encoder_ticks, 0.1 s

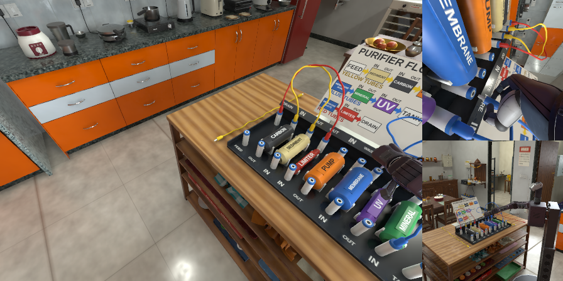R joints 71 46 -90 63 22 -25 5, 696 -357 121, 51 -63 -59, 76 64 -2, 3, tips 15 28 91, 16 50 92, 5 38 53, -8 36 47, -18 34 43. Torso joints 754. Base. Head 22 46. Camera 127 27 616, 65 26 -72, 37 -93 0
2851,2566,1020,2762,2298,1758,2106,3,15,28,91,16,50,92,5,38,53,-8,36,47,-18,34,43,754,0,0,2048,2296,2568

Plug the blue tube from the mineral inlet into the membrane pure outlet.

2851,2566,1021,2763,2297,1757,2107,0,17,47,78,19,30,78,5,38,53,-8,35,48,-18,34,43,754,0,0,2048,2296,2568
